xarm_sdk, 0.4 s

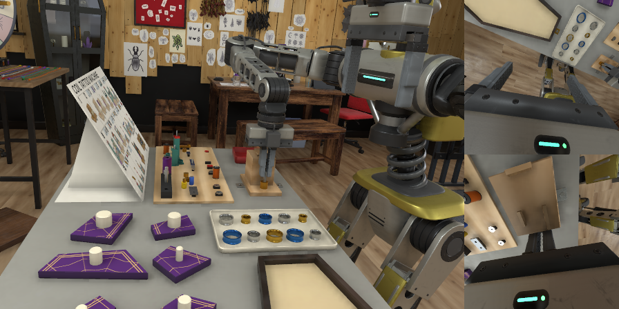R 311 -107 58, 0 0 -100, -98 18 0, 6. L 328 252 319, 0 0 -100, 0 -100 0, 110. Base. Camera 728 706 383, -35 -89 -30, -94 35 7
right.set_servo_cartesian([311.1, -106.6, 57.8, 179.9, 0.0, -100.6])
right.set_gripper_position(50)
left.set_servo_cartesian([328.4, 251.6, 319.2, -180.0, 0.0, 0.0])
left.set_gripper_position(850)
base.move(0.0, 0.0, 0.0)

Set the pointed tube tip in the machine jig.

right.set_servo_cartesian([311.5, -106.3, 50.1, 180.0, 0.0, -100.6])
right.set_gripper_position(3)
base.move(-0.1, 0.0, 0.0)
